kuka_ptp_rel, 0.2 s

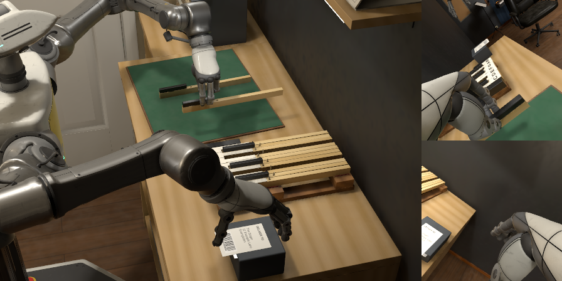R joints 47 127 -35 122 110 -54 25, 472 -512 286, 0 0 -100, 100 0 0, 104, tips 9 -10 133, 25 112 135, 7 113 135, -11 113 131. L joints 69 71 -52 125 108 -62 -21, 535 155 125, 3 0 -100, -6 100 -1, 6, tips 17 -39 134, 25 -62 136, 7 -61 135, -11 -45 61. Torso joints 592. Base. Camera 228 -1284 1152, 17 76 -63, 97 -23 -1

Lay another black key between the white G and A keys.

R: PTP_REL {A1 0.02, A2 0.04, A3 -0.05, A4 0.01, A5 0.02, A6 0.05, A7 -0.03}
L: PTP_REL {A1 2.64, A2 -6.67, A3 -2.05, A4 -1.58, A5 -5.59, A6 0.20, A7 5.15}
L: GRIP(0.0)
L: SET_ring({ring_x 0.0, ring_y -1.4, ring_z -0.2})
